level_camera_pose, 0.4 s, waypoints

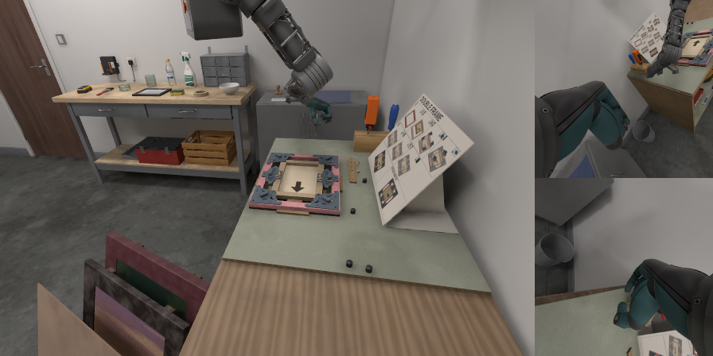R 238 464 1210, 27 86 -42, 85 -1 53, 13, tips 18 27 106, 17 67 108, 6 43 74, -10 40 66. L 52 146 1596, 0 100 0, -80 0 59, 0, tips 21 -44 80, 17 -48 125, 6 -44 75, -10 -40 66. Base. Camera 1392, -2 52 86, 100 5 0
R560616552527586458585499553013t500500500i500500500m500500500r500500500 L513537649500600500420500559000t500500500i500500500m500500500r500500500 B500500500

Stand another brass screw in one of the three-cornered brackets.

R581619552506595468599499515013m500500499 Lt500499500i500501500m500500501r501500501
